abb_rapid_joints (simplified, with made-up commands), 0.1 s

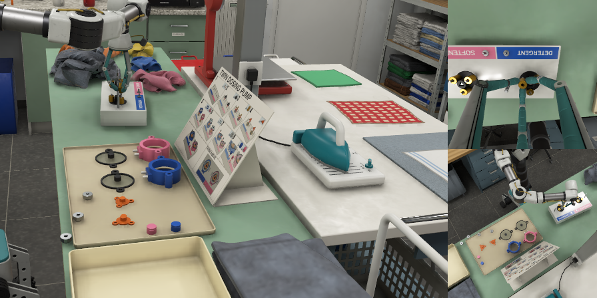R joints 82 22 -83 76 -99 92 7, 580 -16 110, 0 0 -100, -70 -71 0, 15, tips 0 -14 199, 13 7 199, -12 7 199. Torso joints 415. Base. Camera 61 -1924 752, 41 82 -40, 91 -42 7
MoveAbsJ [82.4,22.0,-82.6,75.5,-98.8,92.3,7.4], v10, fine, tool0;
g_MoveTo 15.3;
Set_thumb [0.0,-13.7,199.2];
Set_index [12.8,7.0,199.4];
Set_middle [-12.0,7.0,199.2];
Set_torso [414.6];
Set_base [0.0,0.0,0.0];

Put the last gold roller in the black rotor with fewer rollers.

MoveAbsJ [82.1,22.0,-82.8,75.5,-99.1,91.9,7.3], v30, fine, tool0;
g_MoveTo 0.3;
Set_thumb [0.0,-9.9,198.0];
Set_index [6.9,3.5,197.2];
Set_middle [-6.6,4.3,197.2];
Set_base [0.1,0.0,0.0];
